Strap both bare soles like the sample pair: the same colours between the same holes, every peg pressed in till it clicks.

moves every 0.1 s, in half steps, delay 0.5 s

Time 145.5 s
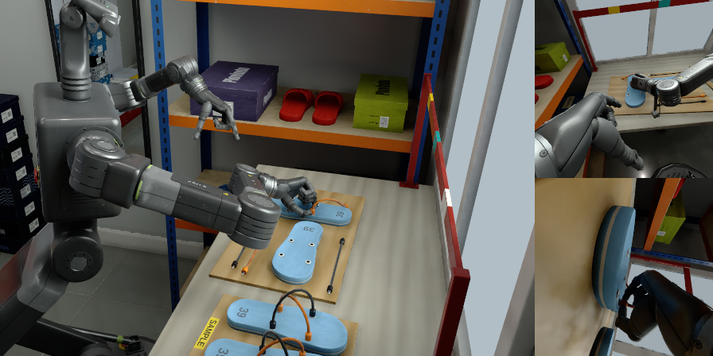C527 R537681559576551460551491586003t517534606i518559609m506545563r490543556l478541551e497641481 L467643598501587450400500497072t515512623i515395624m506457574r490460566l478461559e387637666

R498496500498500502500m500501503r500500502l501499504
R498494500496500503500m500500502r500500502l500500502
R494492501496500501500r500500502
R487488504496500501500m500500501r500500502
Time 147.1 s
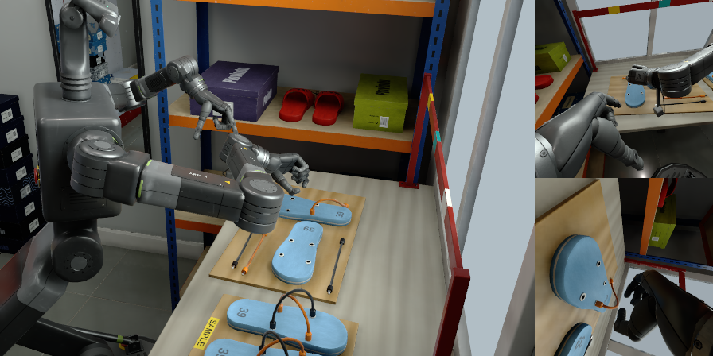C527 R529664564571558460551497586011t517529606i517565608m506543574r490540566l478539560e499633486 L467643598501587450400500497072t515512623i515395624m506457574r490460566l478461559e387637666

hold
hold
hold
hold
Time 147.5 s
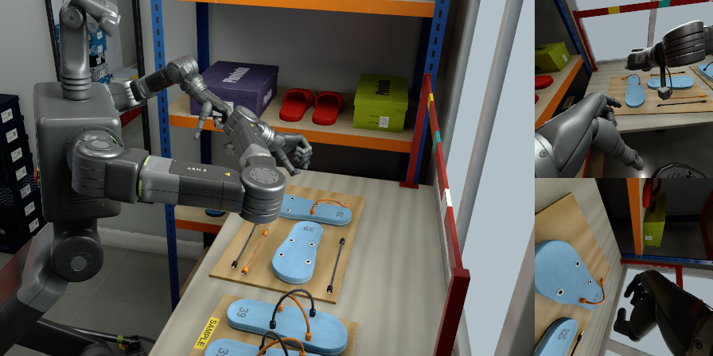C527 R528652564564567462551500586011t517529606i517565608m506543574r490540566l478539560e500627485 L467643598501587450400500497072t515512623i515395624m506457574r490460566l478461559e387637666

Rt501499502i500502503
Rt501492510i498510512
Rt500478517i497525516
Rt498469515i498533511
Rt499469506i500526503
Rt498481500i501513499
hold
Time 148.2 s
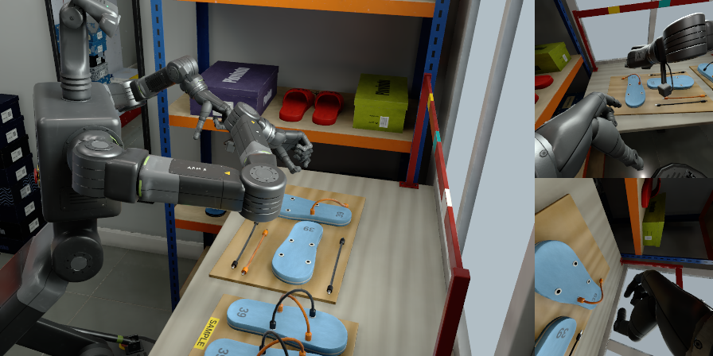C527 R529651564563567462551500586011t517528607i517566609m506543574r490540566l478539560e500626485 L467643598501587450400500497072t515512623i515395624m506457574r490460566l478461559e387637666

hold
hold
hold
hold
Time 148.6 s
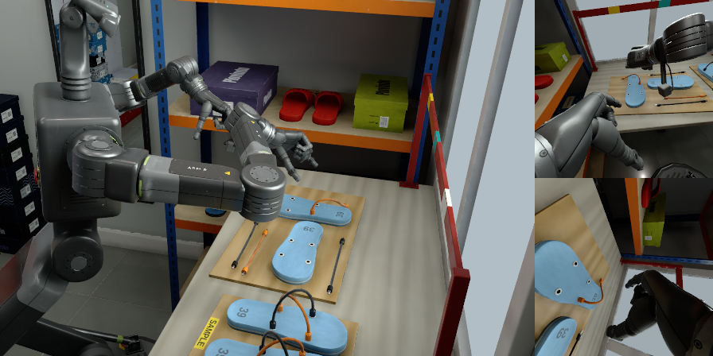C527 R529651564563567462551500586061t516496625i514602625m506544574r490540566l478539560e500626485 L467643598501587450400500497072t515512623i515395624m506457574r490460566l478461559e387637666

hold
hold
hold
hold
